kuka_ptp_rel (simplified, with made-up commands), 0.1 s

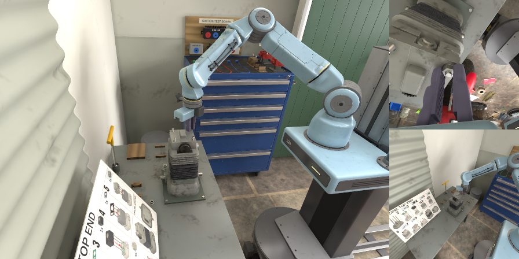R joints 42 56 55 96 146 -68 101, 596 -86 252, 0 0 -100, -78 -63 0, 12. Torso joints 575. Camera 746 663 691, -18 -84 -51, -98 18 5

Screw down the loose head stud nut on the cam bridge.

PTP_REL {A1 -2.28, A2 -1.71, A3 -3.86, A4 -0.12, A5 2.62, A6 2.31, A7 9.15}
GRIP(0.2)
